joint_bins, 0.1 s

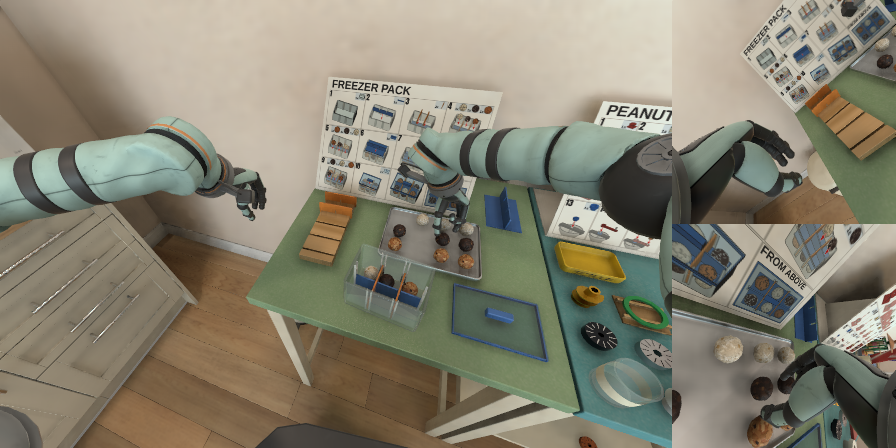R joints 108 27 -115 58 -110 103 -113, 586 -145 51, -36 1 -93, 51 -83 -21, 25, tips 13 13 105, 12 65 105, 5 37 62. L joints 68 83 -49 128 90 -90 93, 478 250 154, 0 0 -100, -100 -1 0, 18, tips 12 -24 105, 20 -55 105, 5 -54 105. Torso joints 230. Base. Camera 151 18 495, 67 15 -73, 19 -98 -3

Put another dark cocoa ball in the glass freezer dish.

123 126 128 126 127 124 131 67 128 132 128 128 124 128 128 128 128 128 128 128 128 128 128 128 58 128 128 128 128 128 128 128 128 128 128 128 128 128
